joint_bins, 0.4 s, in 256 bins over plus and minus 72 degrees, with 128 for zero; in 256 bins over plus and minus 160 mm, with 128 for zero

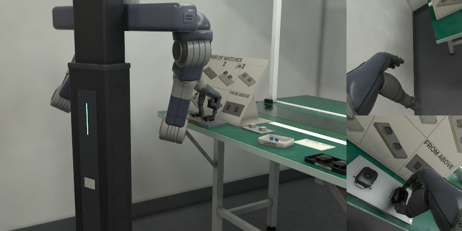R joints -61 25 31 107 -42 -99 35, 447 -56 39, 0 0 -100, 92 -39 0, 25, tips 15 19 125, 15 72 126, 6 45 63, -10 42 56, -22 42 50. L joints 85 46 -42 115 56 -105 -7, 376 419 140, 0 0 -100, -100 0 0, 96, tips 15 12 123, 21 -106 124, 4 -106 125, -13 -107 122, -28 -104 102. Torso joints 456. Base. Camera -1082 -975 411, 79 57 -21, 58 -81 0

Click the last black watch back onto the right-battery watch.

128 127 128 128 129 129 129 26 128 128 128 128 128 128 128 128 128 128 128 128 128 128 128 128 128 128 128 128 128 128 255 128 128 128 128 128 128 128 128 128 128 128 128 128 128 128 128 128 128 128
